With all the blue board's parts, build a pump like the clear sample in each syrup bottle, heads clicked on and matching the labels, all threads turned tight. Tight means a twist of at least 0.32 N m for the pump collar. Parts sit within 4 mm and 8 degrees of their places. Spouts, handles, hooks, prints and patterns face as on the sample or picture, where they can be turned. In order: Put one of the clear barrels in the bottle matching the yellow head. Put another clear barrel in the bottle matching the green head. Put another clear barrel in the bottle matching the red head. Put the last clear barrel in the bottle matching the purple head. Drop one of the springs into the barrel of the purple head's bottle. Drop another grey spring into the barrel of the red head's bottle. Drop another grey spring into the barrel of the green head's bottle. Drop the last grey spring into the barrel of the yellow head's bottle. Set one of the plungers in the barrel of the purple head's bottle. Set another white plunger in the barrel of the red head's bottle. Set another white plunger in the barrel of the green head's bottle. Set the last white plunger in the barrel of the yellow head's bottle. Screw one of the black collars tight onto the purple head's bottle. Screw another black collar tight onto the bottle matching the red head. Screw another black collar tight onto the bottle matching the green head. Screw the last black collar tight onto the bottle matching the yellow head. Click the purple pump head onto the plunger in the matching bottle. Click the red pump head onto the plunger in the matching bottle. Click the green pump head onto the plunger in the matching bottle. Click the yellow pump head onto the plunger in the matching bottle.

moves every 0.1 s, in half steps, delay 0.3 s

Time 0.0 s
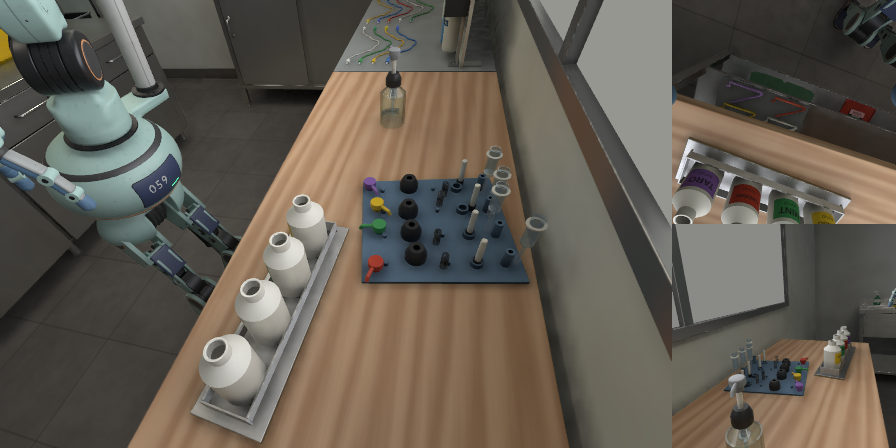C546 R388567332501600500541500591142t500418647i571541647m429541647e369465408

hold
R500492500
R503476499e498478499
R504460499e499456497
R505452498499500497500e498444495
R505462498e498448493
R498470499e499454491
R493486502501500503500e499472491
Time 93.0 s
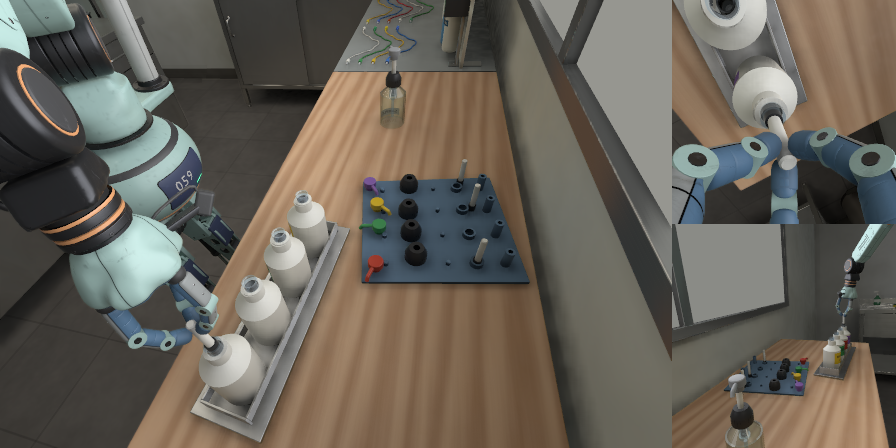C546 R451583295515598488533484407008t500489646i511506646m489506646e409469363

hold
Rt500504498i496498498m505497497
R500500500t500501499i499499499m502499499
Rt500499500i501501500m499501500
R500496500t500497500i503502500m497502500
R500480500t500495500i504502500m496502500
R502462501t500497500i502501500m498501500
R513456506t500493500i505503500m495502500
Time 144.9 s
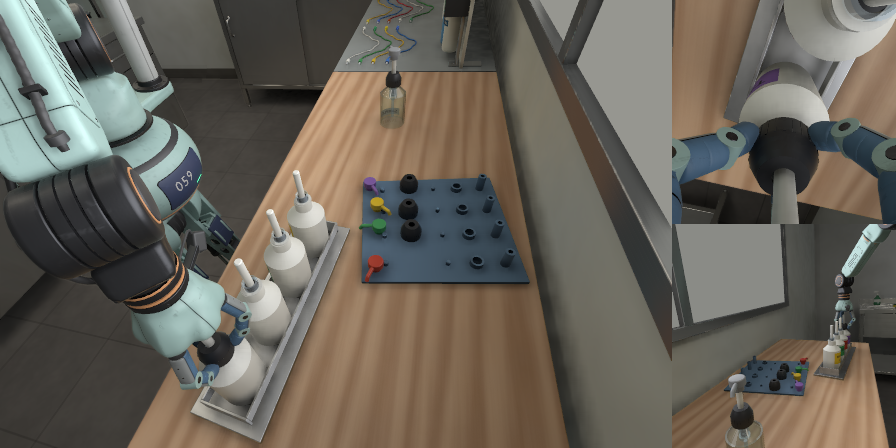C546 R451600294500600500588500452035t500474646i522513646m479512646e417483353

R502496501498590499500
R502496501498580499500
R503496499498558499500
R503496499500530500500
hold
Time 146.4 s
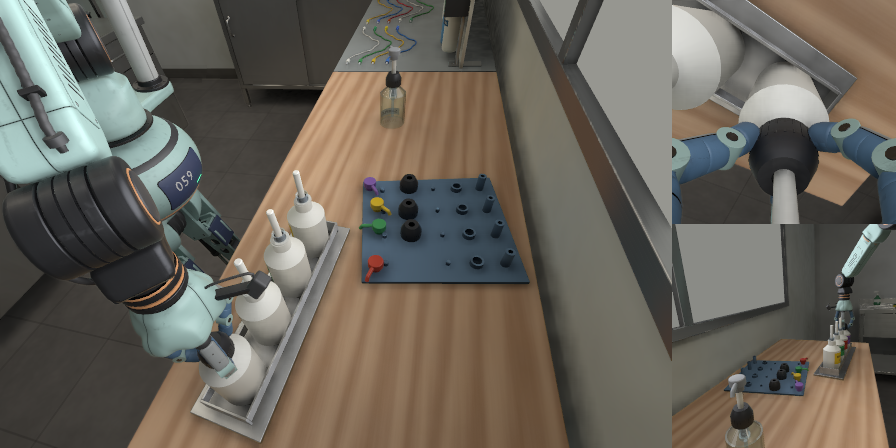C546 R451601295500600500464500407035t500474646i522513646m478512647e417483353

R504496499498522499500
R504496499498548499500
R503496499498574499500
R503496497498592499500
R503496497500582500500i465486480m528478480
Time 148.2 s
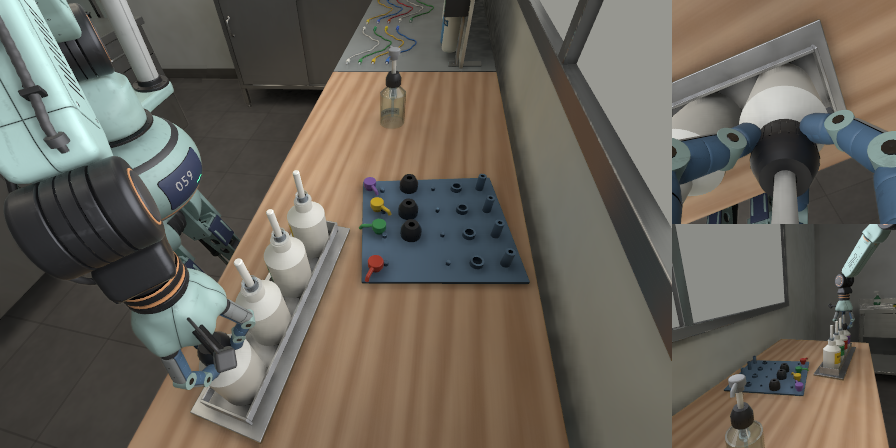C546 R452601295500600500405500470035t500475646i525506646m483520646e417483353

R500466500t500497500i501506500m494498499
R501450503499492502500t500495500i503508500m490497500
R504434506501480503500i501505500m494497500
R513426513501470503500i501504500m495497500
R523428520499466502500
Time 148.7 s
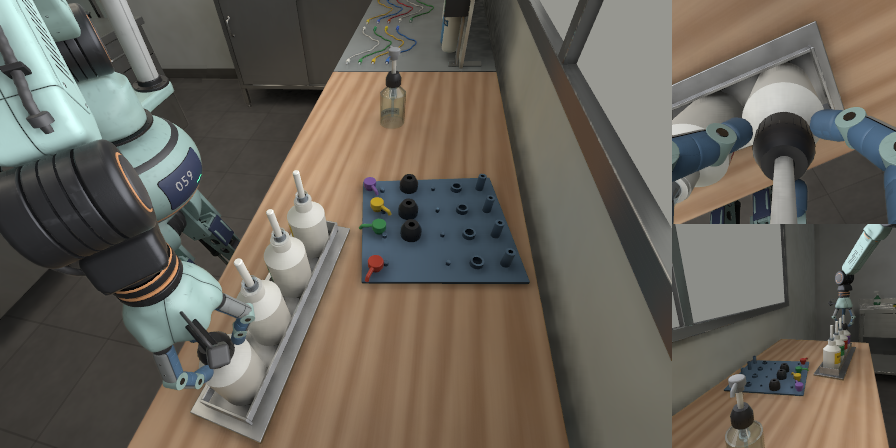C546 R452596294500600499404500471050t500468646i531512647m476522647e416481355

R536440531499464502500m499499500
R549456542501464503500i500501500
R555476549501464503500
R558494552502464501500
R561506555502462501500
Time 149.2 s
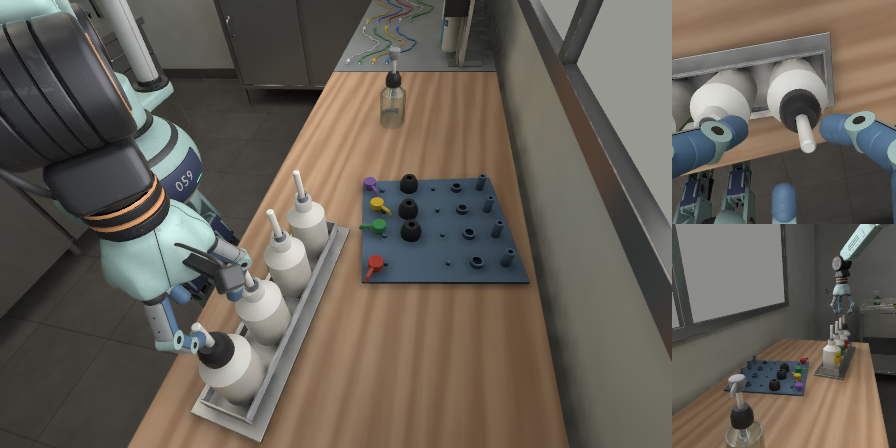C546 R458576300498600499417498444055t500465646i531517647m469518646e416472365

R559516554501464503500
R559522554501464503500
R558526552502464501500
R556528551502464501500
R554532551502466501500
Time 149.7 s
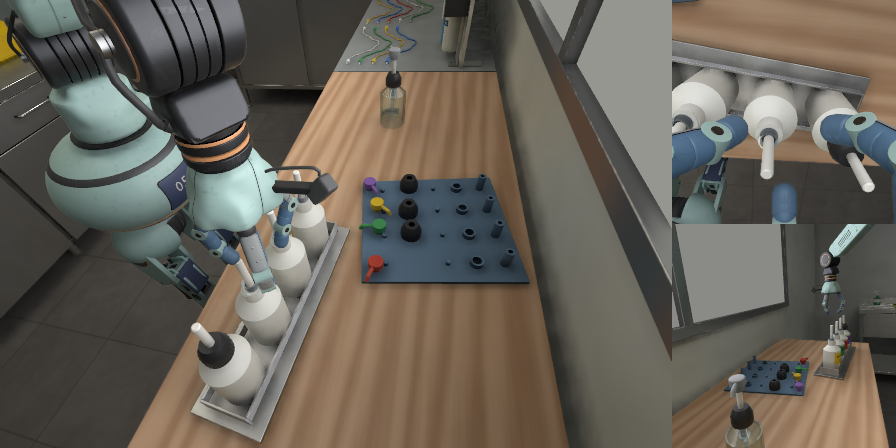C546 R474577315496600499442497419055t500465646i531518647m469518646e424473371

R554534551502464501500
R554536551502464501500
R555536549502464501500
R555538549502464501500
R553538548502464501500
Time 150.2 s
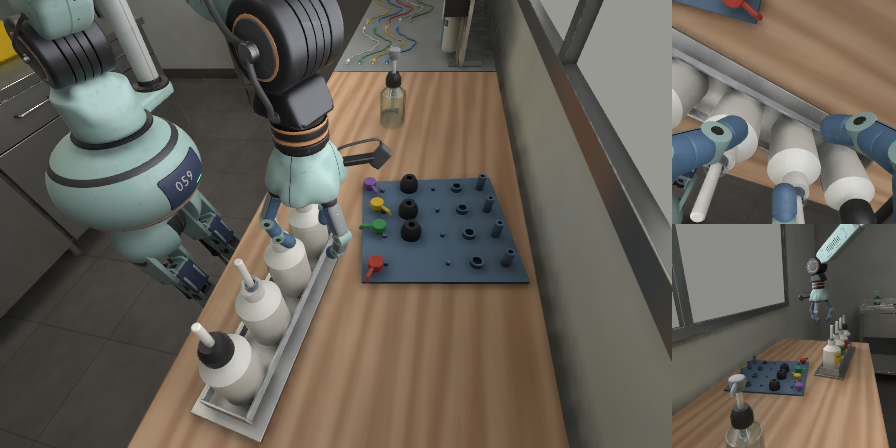C546 R488584328496600499469497405055t500465646i531518647m469518646e431477374

R551540547501464503500
R553542550501464503500
R553542548502466501500
R553542548502464501500
R551542547502464501500
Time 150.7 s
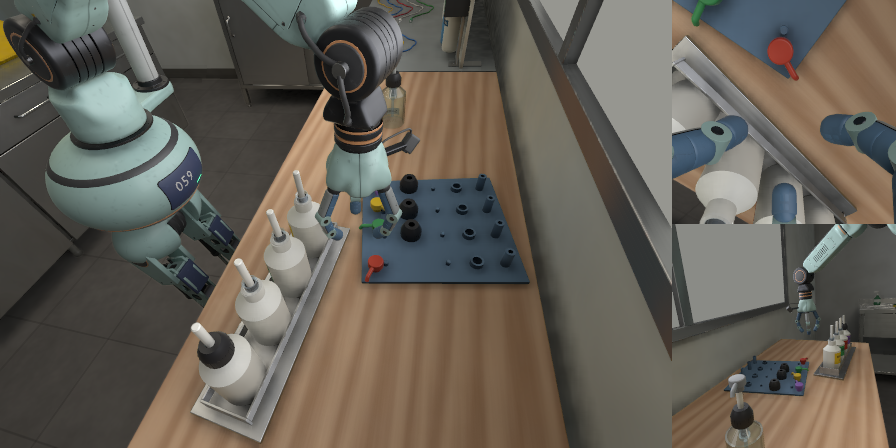C546 R503595341494600498504498400055t500465646i531518647m469518646e442486378

R553542548502464501500
R551542547504464501500
R551542547504464501500
R552542545502466501500
R545534541502470501500
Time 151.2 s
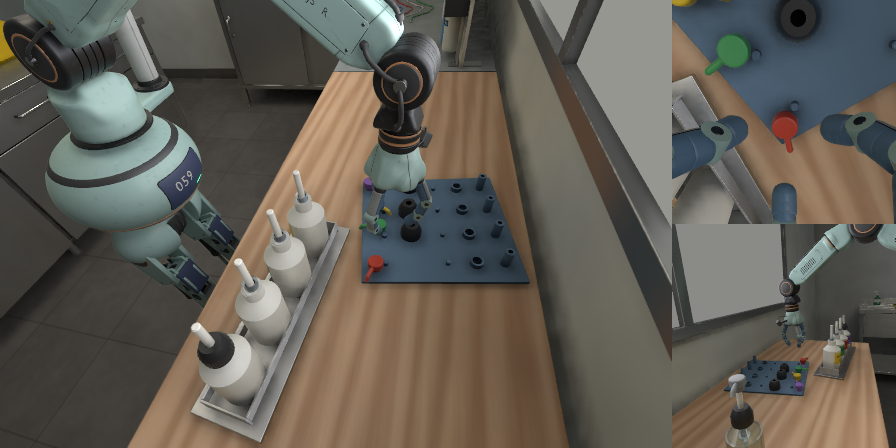C546 R519608356493600498540501408055t500465646i531518647m469518646e455502385

R535526533502476501500
R519514517500486500500
R506506506
hold
hold
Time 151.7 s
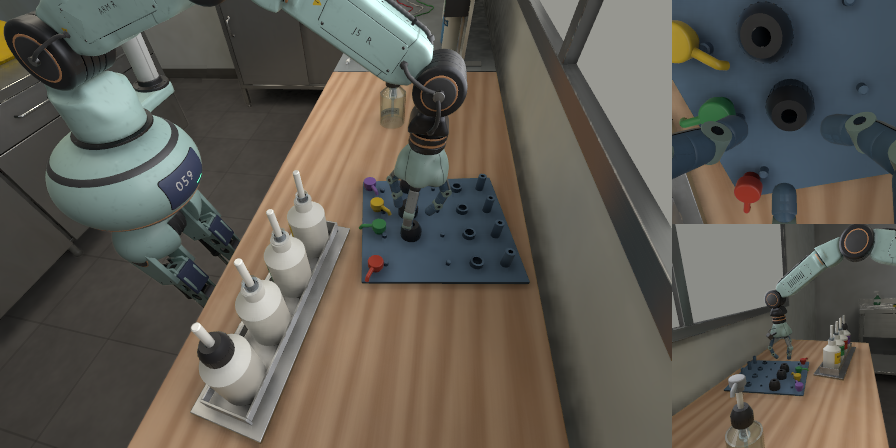C546 R530616366492600498562503422055t500465646i531518647m469518646e461513389

R499518497503494497500
R497536497504488495500
R494546498501490496500
R498546499501494496500t500504500i495498500m504497500
R500542500
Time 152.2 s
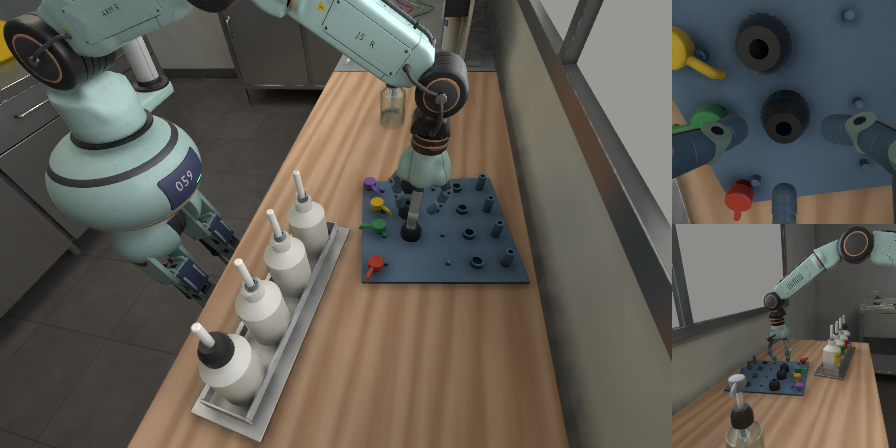C546 R531618367493600498566503425055t500465646i531518647m469518646e461515389

R500534500t500504500i496498500
R500518500t500504500i496497500m504498500
Rt500504500i496497500m504498500
R500500500t500504500i496497500m504498500
Rt500504500i495497500m504498500
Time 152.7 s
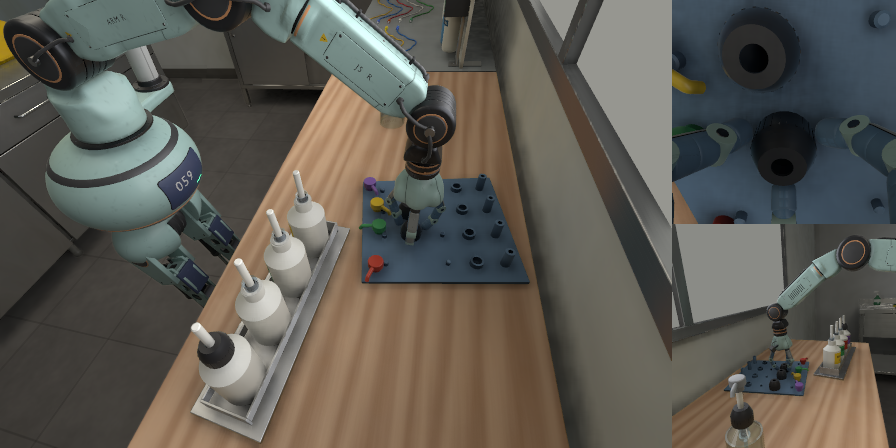C546 R530630366495600499570502428047t500469646i527516647m473516646e463521388

Rt500499500i500500499m501499500
Rt500504498i493496497m506496497
Rt500510496i486492493m513493494
Rt500515494i481489491m518490491
R500496500t500513495i483490492m516492493
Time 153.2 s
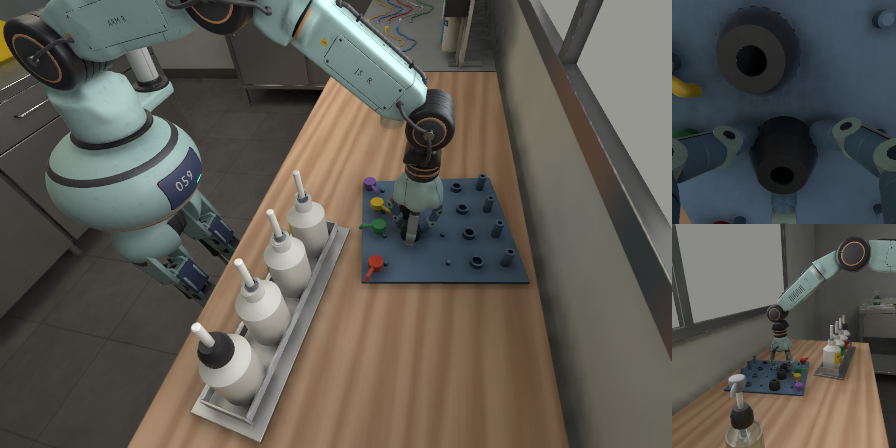C546 R530631366496600499569502428040t500472647i524514647m476514647e463521388

R500478500500496500500t500511496i486491494m514493494
R496458499500488500500t500510497i487492495m513493495
R484438490500470500500t500509497i488492495m512494495
R473426480502454501500m512494496
R461424472502446501500i489492495m511495496
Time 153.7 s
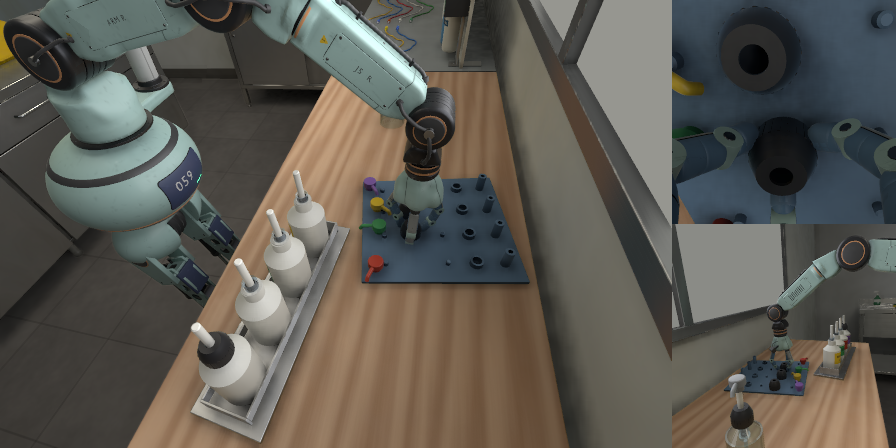C546 R530629366496600499570502429037t500473646i522513646m477513646e462520388

R452428467502444501500t500508497
R447434463503442499500i489493496
R442438459502442501500
R440444458500444500500i490493496m510495496
R438448458500444500500
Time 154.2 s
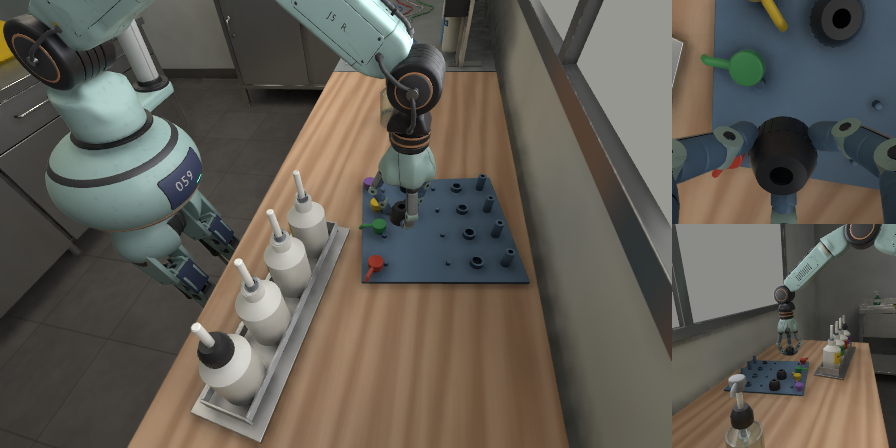C546 R522610360497600498593502463037t500473646i523513646m477513646e455500386

R437450455499444502500
R435452454499442502500
R433454454501442503500
R433456454499444502500
R430460451500442500500
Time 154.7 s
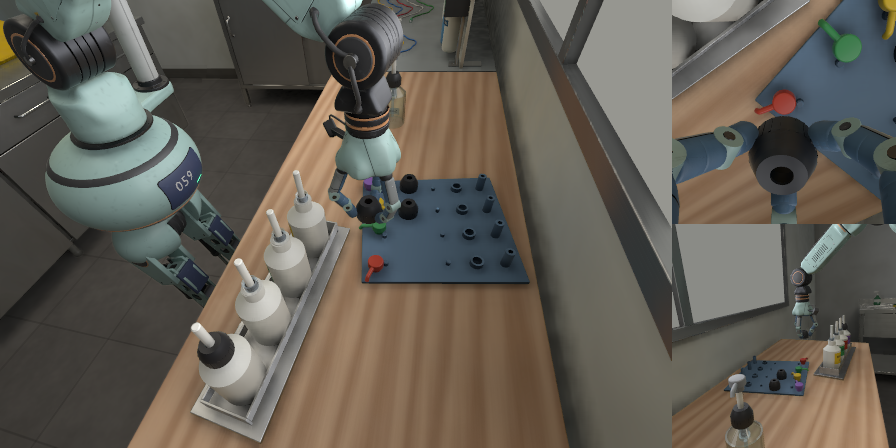C546 R505595349500600497599501517037t500473646i523513646m477513646e441483383

R428462450500442500500
R430466451499442502500
R430470451497442501500
R427474449497442501500
R428478450497444501500
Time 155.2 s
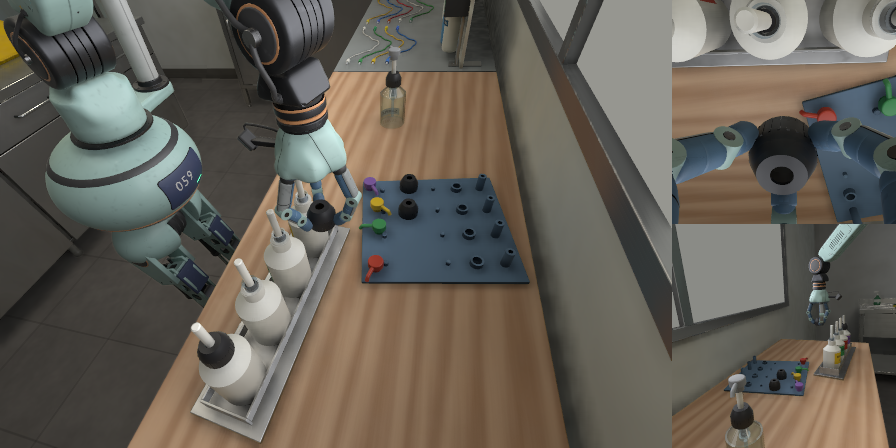C546 R486583336502600497576500565037t500473646i523513646m477513646e427471379

R442486459497456501500
R459494471499468502500
R480498485499482502500
hold
R498500499
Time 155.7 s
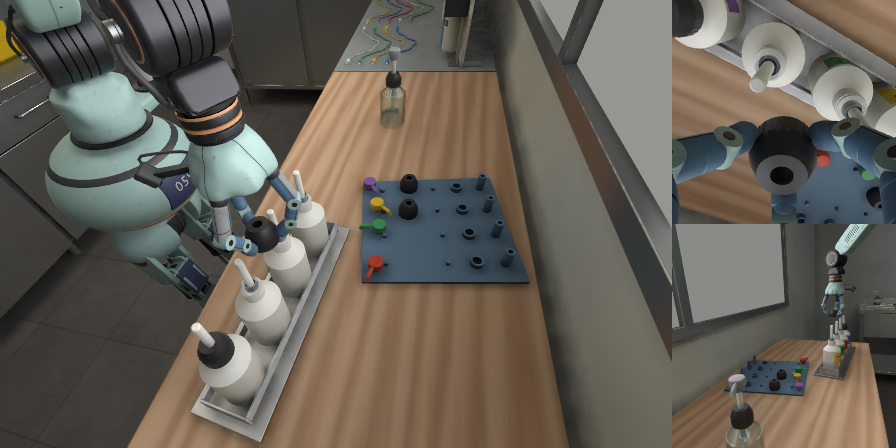C546 R467576322504600496532502595037t500473646i523513646m477513646e415465376

hold
hold
hold
R487504489t500512496i484490493m514491494
R473510480501500503500t500513495i483489492m516490493
R476520483
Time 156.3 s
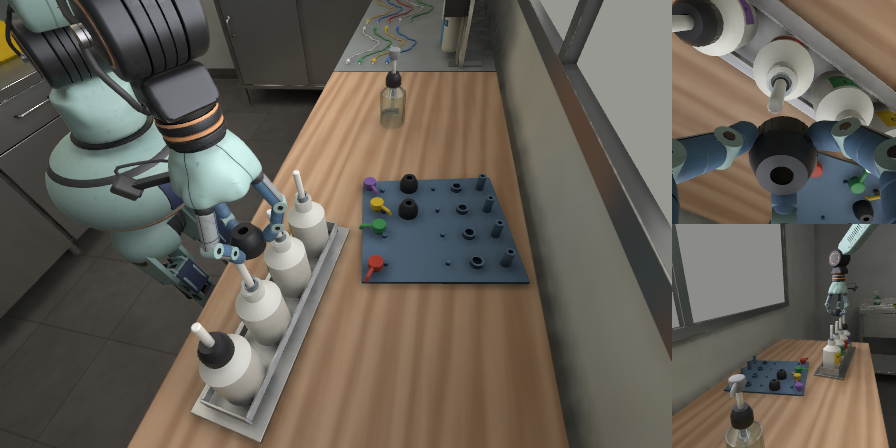C546 R465576321503600496527503596037t500473646i523513646m477513646e415465376

R486530491501500503500t500514495m516491493
R494538498t500509497i489492495m511494496
R498542499
R500534500
R500524500
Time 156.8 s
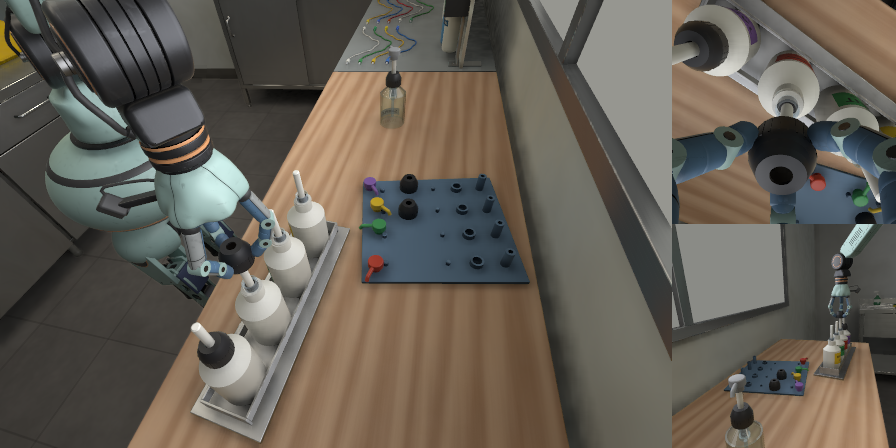C546 R461581317502600497527502596036t500473646i522513646m477512646e415466373

R500522500
R502526501
R501532503
R499534502
R500526500
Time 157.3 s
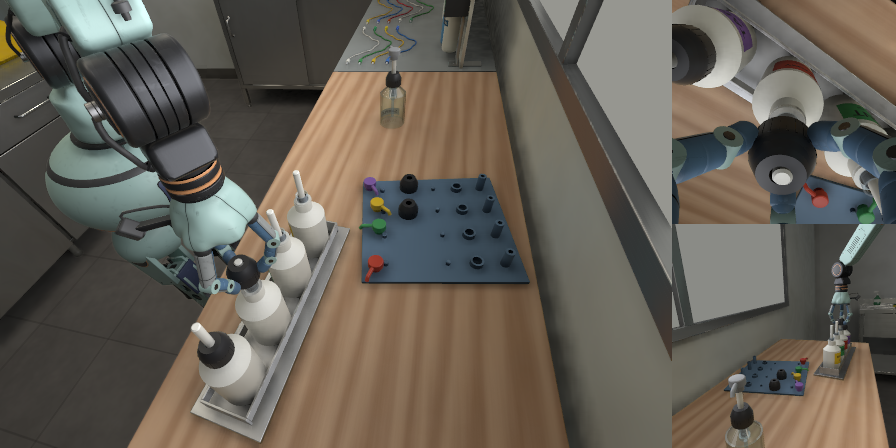C546 R460589317501600497527502596037t500473646i523513646m477512646e418470370

R500518500
R500514500
R499514502
R500512500t500511496m512494495
Rt500512496i486491494m513493495
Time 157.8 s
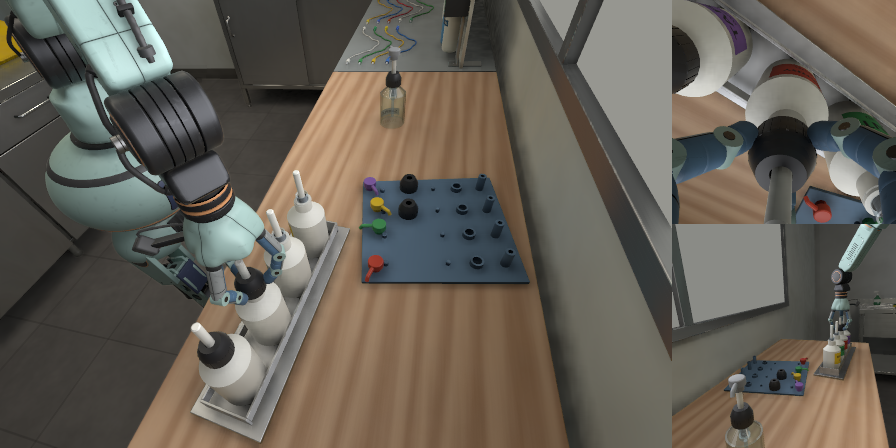C546 R460597317501600497527502596037t500473646i523513646m477512646e420473367

Rt500513495i484490492m513492494
Rt500514494i482489491m514491493
R503502499500504500500t500514495
R503502499500520500500m514491494
R503500499501542498500
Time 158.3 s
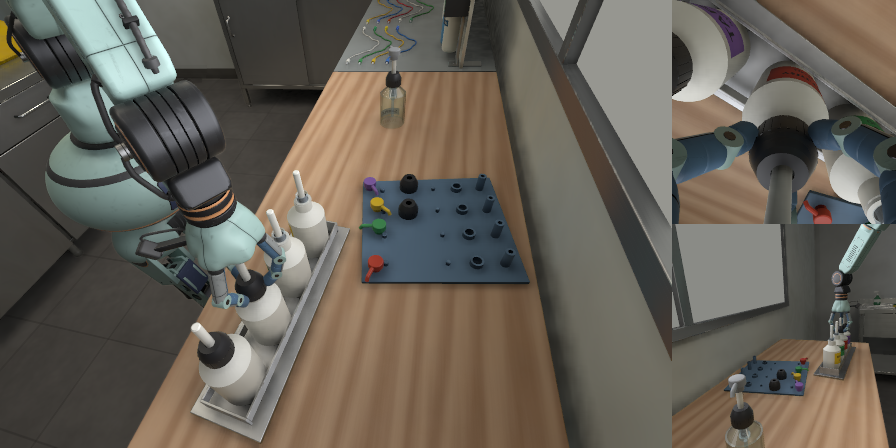C546 R460598318501600497528502596036t500473646i524512646m478513646e421474367

R502500501501570498500
R500502500501592498500
R502502501501604496500
R502500501501604496500i481491492m513490494
R500500500501606496500
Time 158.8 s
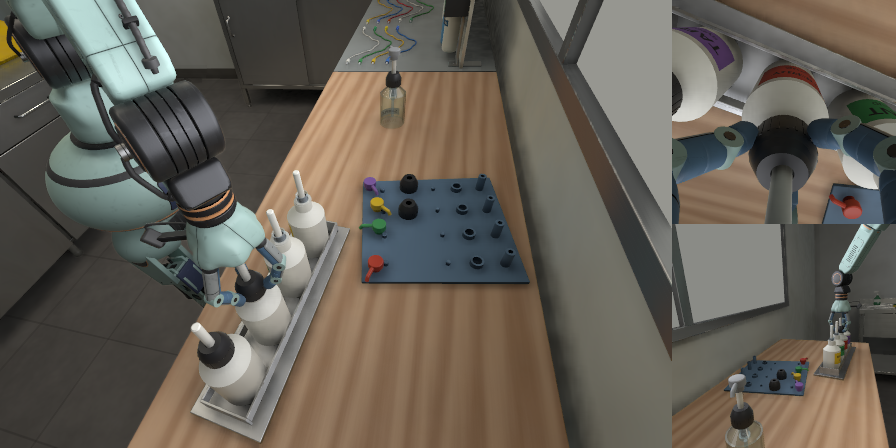C546 R460598318501600497563501578036t500473646i524512646m479513646e421474367

R502500501501606496500
R502500501501606496500
R502500501501606496500
R502500501501606496500i484490492m516491493
R502500501501606496500
